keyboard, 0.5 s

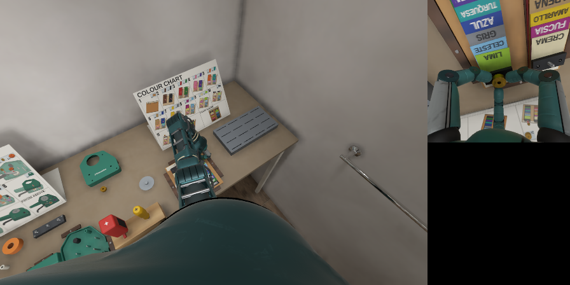R -88 796 431, -10 99 1, -98 -10 19, 28, tips 0 -23 137, 19 11 136, -19 11 136. Base. Head 9 57. Camera 831, 0 84 54, 100 0 0

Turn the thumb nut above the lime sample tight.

> s2 q64
